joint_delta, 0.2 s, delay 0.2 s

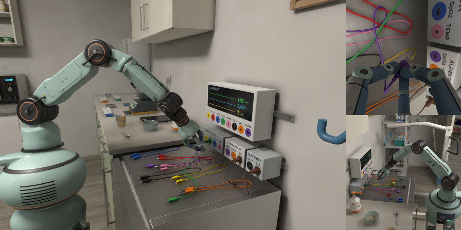R joints 118 49 85 52 26 -33, -298 -653 105, -1 -56 -83, -60 -66 46, 7, tips 0 -16 146, 2 1 140, -14 9 147. Torso joints 281. Base. Camera -1095 -196 483, 90 -36 -24, -38 -93 0

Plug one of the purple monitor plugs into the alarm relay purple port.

R512555484887490362493t500515492i495497496m515483488 B500500500
